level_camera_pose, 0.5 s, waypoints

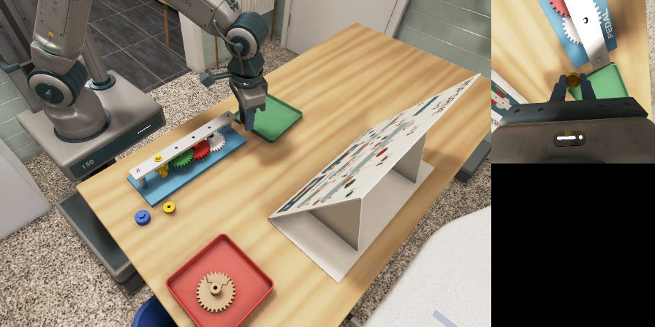R 10 529 560, 1 100 1, -36 0 93, 25. Base. Camera 617, 1 78 63, 100 -1 0
R503632390501600501464500593025 B500500500

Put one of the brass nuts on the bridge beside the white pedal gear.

R497627394500600501401500514000
